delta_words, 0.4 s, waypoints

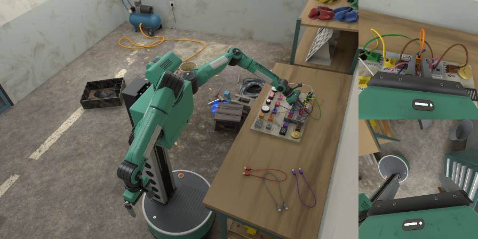R -284 1052 643, 0 100 0, -48 0 -88, 110. L 666 1374 1479, 65 67 -36, -48 0 -88, 15. Base. Camera 1471, -8 68 73, 99 12 0

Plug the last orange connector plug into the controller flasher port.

R left 2 away 1 tipaway 0 L left 14 down 5 away 17 tipaway 0 close 7 B500500500
